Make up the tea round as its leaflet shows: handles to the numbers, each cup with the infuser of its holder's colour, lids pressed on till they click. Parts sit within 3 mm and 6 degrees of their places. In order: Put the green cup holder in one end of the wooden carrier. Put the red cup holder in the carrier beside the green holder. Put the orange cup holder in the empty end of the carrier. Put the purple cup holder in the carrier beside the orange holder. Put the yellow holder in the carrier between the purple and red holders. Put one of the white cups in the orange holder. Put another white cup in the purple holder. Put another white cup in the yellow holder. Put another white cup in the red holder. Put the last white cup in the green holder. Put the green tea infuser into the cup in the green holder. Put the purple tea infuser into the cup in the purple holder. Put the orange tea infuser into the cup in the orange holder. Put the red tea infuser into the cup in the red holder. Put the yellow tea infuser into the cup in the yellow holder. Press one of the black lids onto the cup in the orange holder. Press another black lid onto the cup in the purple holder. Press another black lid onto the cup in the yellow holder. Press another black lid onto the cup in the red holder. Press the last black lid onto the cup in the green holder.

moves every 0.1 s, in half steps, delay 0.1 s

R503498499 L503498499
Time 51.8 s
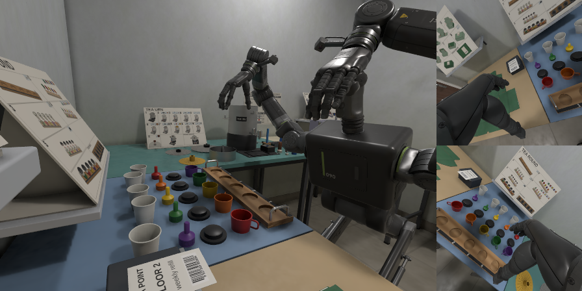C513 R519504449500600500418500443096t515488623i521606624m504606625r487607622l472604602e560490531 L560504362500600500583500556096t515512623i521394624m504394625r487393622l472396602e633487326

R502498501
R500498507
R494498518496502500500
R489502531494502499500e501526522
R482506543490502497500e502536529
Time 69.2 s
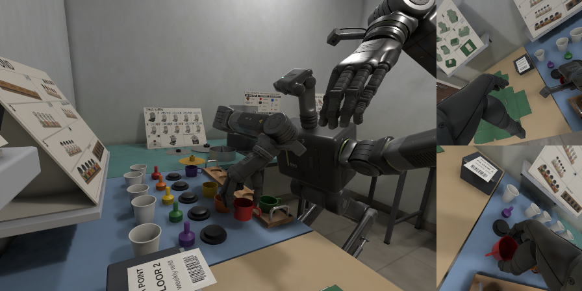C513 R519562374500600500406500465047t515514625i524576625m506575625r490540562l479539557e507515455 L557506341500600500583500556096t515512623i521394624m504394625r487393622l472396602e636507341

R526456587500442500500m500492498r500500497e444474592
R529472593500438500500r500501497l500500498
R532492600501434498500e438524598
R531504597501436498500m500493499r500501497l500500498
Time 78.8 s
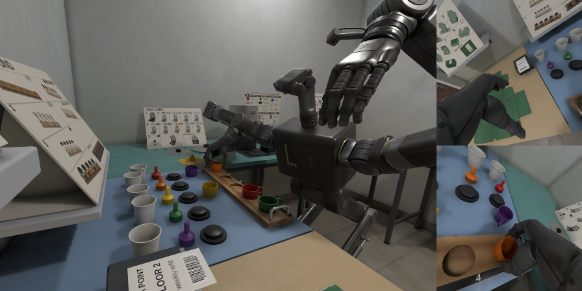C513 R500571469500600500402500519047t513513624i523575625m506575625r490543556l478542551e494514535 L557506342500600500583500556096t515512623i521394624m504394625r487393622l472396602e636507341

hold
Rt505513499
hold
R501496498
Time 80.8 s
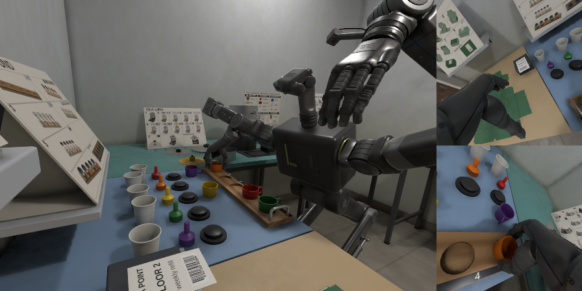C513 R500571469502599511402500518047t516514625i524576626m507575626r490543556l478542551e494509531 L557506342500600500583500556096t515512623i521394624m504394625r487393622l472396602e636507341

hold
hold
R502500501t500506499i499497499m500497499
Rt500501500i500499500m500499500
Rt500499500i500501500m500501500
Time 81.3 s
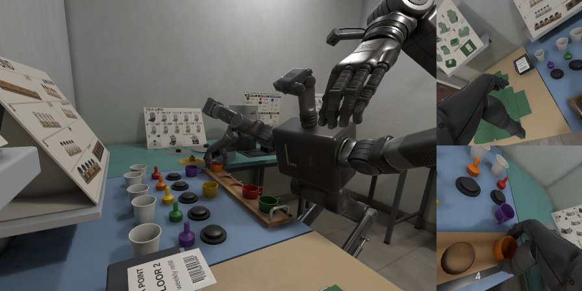C513 R500571469502599511402500518048t516513625i524576625m506575625r490543556l478542551e494509530 L557506342500600500583500556096t515512623i521394624m504394625r487393622l472396602e636507341

Rt500499500i500502500m500502500
Rt500498500i500502500m500503500
Rt500497500i500503500m500503500
R501486503t500493500i500509500m500510500r500499504l500499503
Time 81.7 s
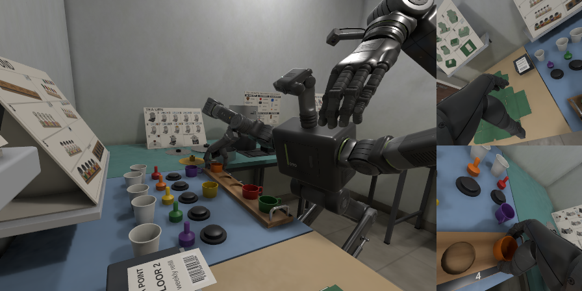C513 R500571469502599511402500518053t516510625i524579626m507578626r490543556l478542551e494509530 L557506342500600500583500556096t515512623i521394624m504394625r487393622l472396602e636507341

R497472501497502501500t499490500i500512500m500513500
R485460498495510501500t499494500r500498507l501498506
R467458497492520502500r500500504l500499503
R440468492489532503500r500501503l500500503
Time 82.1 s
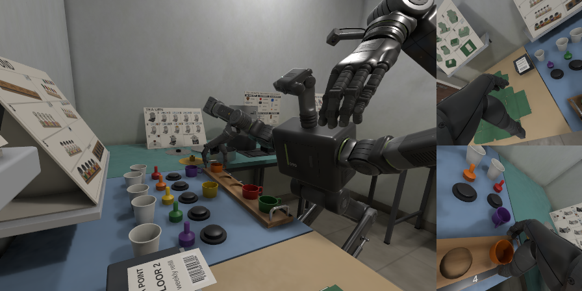C513 R497565468502600508403500525073t515503625i524590626m507591626r490541562l478540556e495508532 L557506342500600500583500556096t515512623i521394624m504394625r487393622l472396602e636507341

R416480486488542505500r500500502l500500502
R406494482490546506500e492502479
R411502482494546506500
R431510487497538505500r500499501l501500501
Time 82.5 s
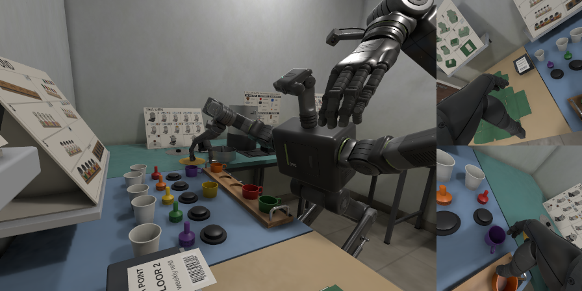C513 R479563465501600500415501552073t515503625i524591626m507591626r490541564l478540558e494509529 L557506342500600500583500556096t515512623i521394624m504394625r487393622l472396602e636508341

R453516493498528503500r500499501e492498470
R476514498499516502500r500499501e497496482
Rr500500501l500499501e500494488
Rr500500501
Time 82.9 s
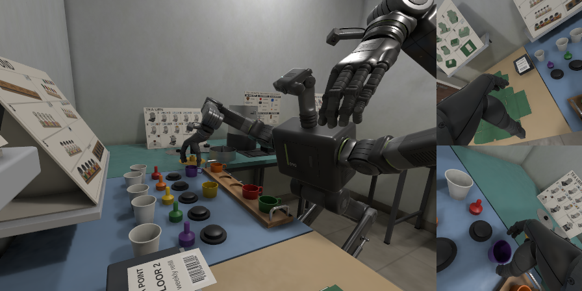C513 R473566463500600500423500564073t515503625i524591626m507591626r490540565l479540559e493509525 L557506342500600500583500556096t515512623i521394624m504394625r487393622l472396602e636508341

hold
hold
R504516500t500504500i500496500m500495500
R504532500500498500500
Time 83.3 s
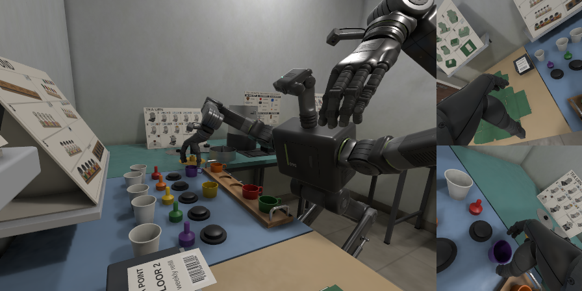C513 R473567463500600500423500563072t515503625i524590626m507590626r490540566l478539560e493509525 L557506342500600500583500556096t515512623i521394624m504394625r487393622l472396602e636507341

R504536500i500496500
R502526501t500504500i500496500m500495500
R502514501i500496500m500495500
Rt500503500i500496500m500495500
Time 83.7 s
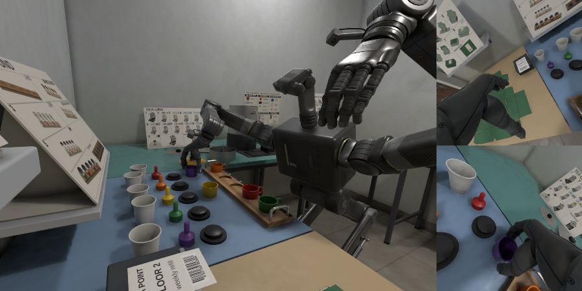C513 R473573463500600500422500563061t515508625i524584626m506583626r490540566l478539560e491511525 L557506342500600500583500556096t515512623i521394624m504394625r487393622l472396602e636507341

Rt500503500i500495500m500495500
Rt500504500i500495500m500494500
Rt500504500i500495500m500494500
Rt500504500i500495500m500494500
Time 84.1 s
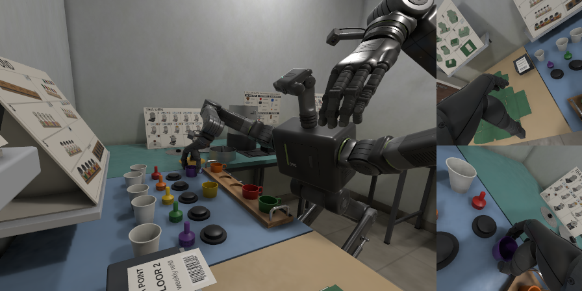C513 R473573463500600500422500563052t515511625i524579626m506577626r490540566l478539560e491511525 L557506342500600500583500556096t515512623i521394624m504394625r487393622l472396602e636507341

Rt500499500i500495500m500499500
R502496501i500495500
R502486501t500503500i500499500m500497499
R502474501t500509499i499498499m500495498r500500499l500501499
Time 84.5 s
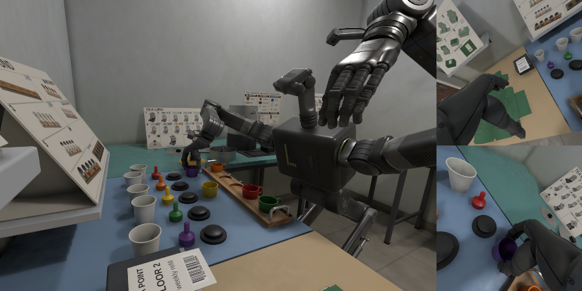C513 R473572463500600500422500563051t515510625i524575626m506576626r490540566l478539560e491511525 L557506342500600500583500556096t515512623i521394624m504394625r487393622l472396602e636507341

R508454498500494500500t501514499i499497499m500493498r500500497l501500497
R519440495500486500500i499495499e514472504
R541434485500478500500t501513499m500493499r500500497l501501497
R565440476500472500500i500494500r500500497l501501497
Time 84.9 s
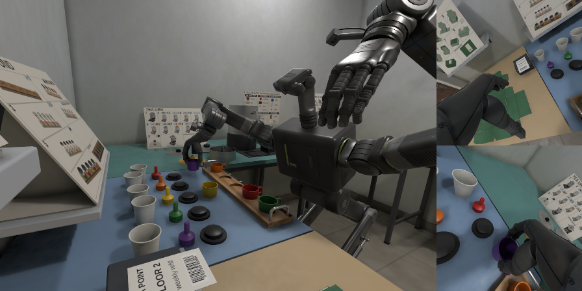C513 R477562462500600500417500556048t515512625i524575625m506575625r490540563l479539557e494506526 L557506342500600500583500556096t515512623i521394624m504394625r487393622l472396602e636507341

R582456467500466500500
R590474465500464500500r500500497l500500498
R593492464500464500500e509472466
R593504464500464500500t500513499i499495499r500501497l500500498e507472460
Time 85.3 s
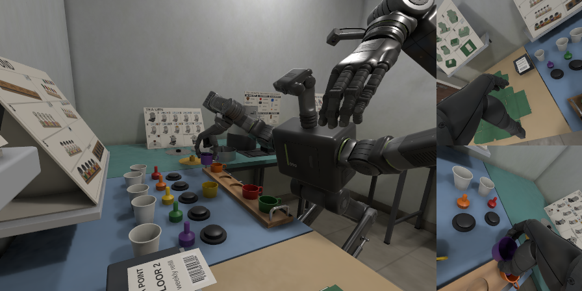C513 R497556454499600500405499531048t515512625i524575626m507575626r490540559l479540554e496500521 L557506342500600500583500556096t515512623i521394624m504394625r487393622l472396602e636508341

R586520467499464497500e504484454
R574534472499468497500e497492457
R550544483499474497500r499501498l500501499
R526540492498480499500
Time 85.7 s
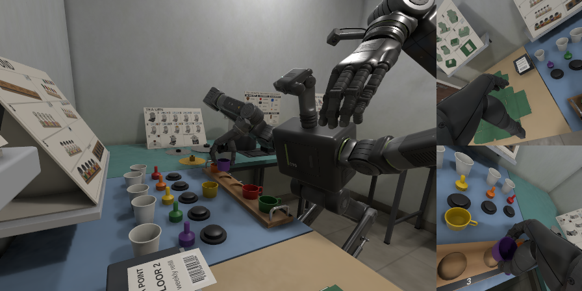C513 R509562449500600500401500513048t515512625i524575626m507575626r490541557l479540552e496498512 L557506341500600500583500556096t515512623i521394624m504394625r487393622l472396602e636507341

R510526499
R503510502500496500500r500501499l500501499
hold
hold
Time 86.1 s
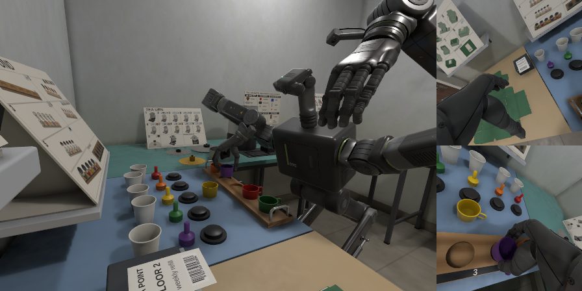C513 R510566448500600500400500508048t515512625i524575626m507575626r490542556l478542551e495499511 L557506342500600500583500556096t515512623i521394624m504394625r487393622l472396602e636507341

hold
R496506502
R493514505503500499500
R495520504
R498518503
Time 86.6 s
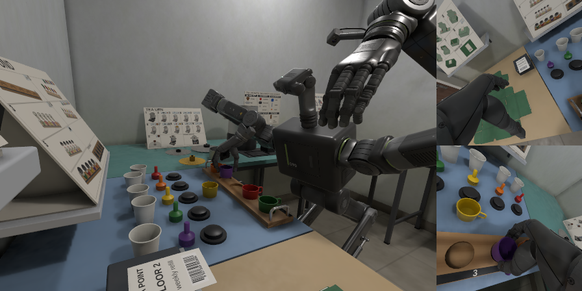C513 R509569449500600501400500508048t515512625i524575626m507575626r490542556l478542551e494501511 L557506342500600500583500556096t515512623i521394624m504394625r487393622l472396602e636507341

R501514503
R501510503
hold
hold
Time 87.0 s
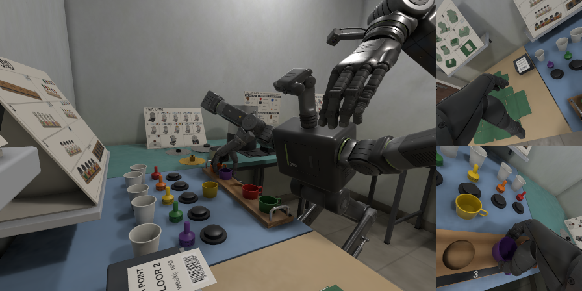C513 R509571449500600501400500508048t515512625i524575626m507575626r490542556l478542551e493502510 L557506342500600500583500556096t515512623i521394624m504394625r487393622l472396602e636507341

hold
Rt501506499i500497499m500497499
R501500503t499500500i500499500m500499500
Rt500499500i500501500m500501500
R501500503t500499500i500502500m500502500
Rt500499500i500503500m500503500
Rt500498500i500503500m500503500
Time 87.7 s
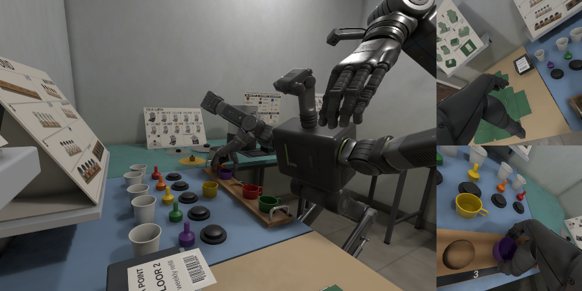C513 R509571449500600501400500508052t515510624i524577625m507577626r490542556l478542551e493502510 L557506342500600500583500556096t515512623i521394624m504394625r487393622l472396602e636507341

R501492503t500492500i500510500m500511500r500500503l501498502
R502486501500498500500t500490500i500513500m500513500r500499504l501497503
R500476500499486502500t500494500r500498508l500498505
R500470500499470502500t500499500l500499504
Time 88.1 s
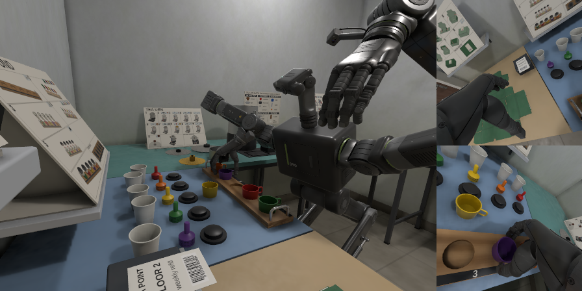C513 R509569449500600501400500505073t515501625i524589626m507589626r490541560l479539554e494502511 L557506341500600500583500556096t515512623i521394624m504394625r487393622l472396602e636507341

R501464503500452500500
R500464500498436499500r500500502l501500502e504520581
R494474487498424499500r500500502e501534582
R487488474498418499500l501500502e497546572
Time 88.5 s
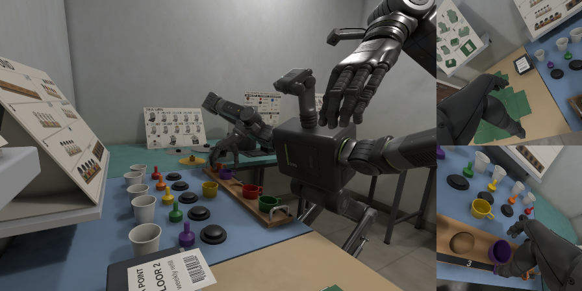C513 R509563447500600501407500464073t515502625i524591625m507591626r490540565l479539557e494505525 L557506342500600500583500556096t515512623i521394624m504394625r487393622l472396602e636508341

R483498465500418500500l500500502
R483498462497418501500
R483498462498418499500
R482498464498416499500
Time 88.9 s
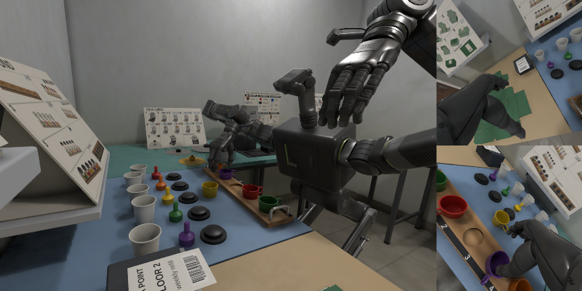C513 R506563440500600501441500419073t515502625i524591625m507591626r490540566l479539559e493515535 L557506342500600500583500556096t515512623i521394624m504394625r487393622l472396602e636507341

R483500462498416499500e492532509
R483500462498416499500
R483498462498418499500
R486498461498418499500
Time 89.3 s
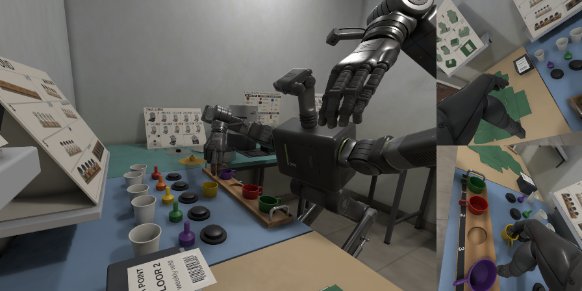C513 R502562432500600501495501400073t515502625i524591625m507591626r490540566l478539559e491521533 L557506342500600500583500556096t515512623i521394624m504394625r487393622l472396602e636507341

R484500460498416499500
R483502462500416500500
R484502463500416500500e478522415
R484502463497416501500e482516404
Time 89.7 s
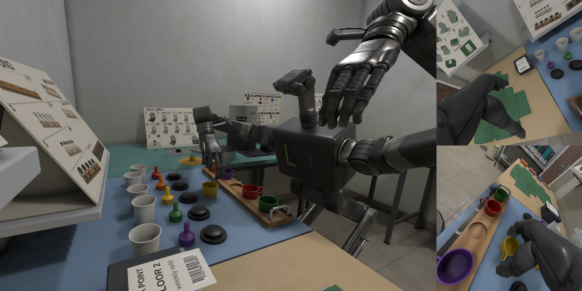C513 R498563424500600501550500414073t515502625i524591625m507591626r490540566l478539559e486526520 L557506342500600500583500556096t515512623i521394624m504394625r487393622l472396602e636507341

R486504464497420501500
R487508467500426500500
R491508476500440500500
R495510485499456502500
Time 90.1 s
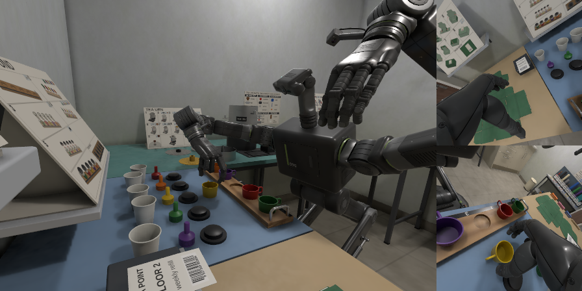C513 R496565417501600500586499449073t515502625i524591625m507591626r490540566l478539559e484530501 L557506341500600500583500556096t515512623i521394624m504394625r487393622l472396602e636507341

R498506496499476502500
hold
hold
hold
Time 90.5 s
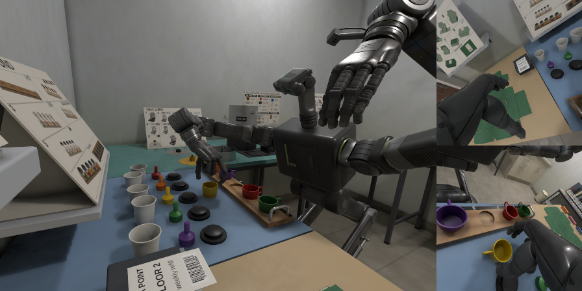C513 R495566416500600500591500459073t515502625i524591625m507591626r490540566l478539559e485531497 L557506342500600500583500556096t515512623i521394624m504394625r487393622l472396602e636507341

hold
hold
R499498502
hold
hold
R501498503
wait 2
R503516502t500504500i499495500m500495500
R504534500e498512499
R503540502500498500500t500504500m500495500
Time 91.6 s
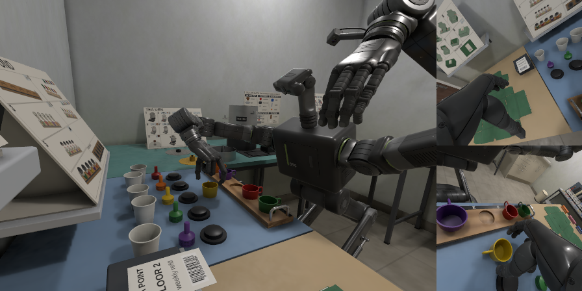C513 R495568416500600500591500459069t515504625i524588626m507588626r490540566l478539559e484532498 L557506342500600500583500556096t515512623i521394624m504394625r487393622l472396602e636507341

R501528503t500504500i500495500m500495500
R501514503t500504500m500495500
Rt500504500i500495500m500495500
Rt500504500i500495500m500494500
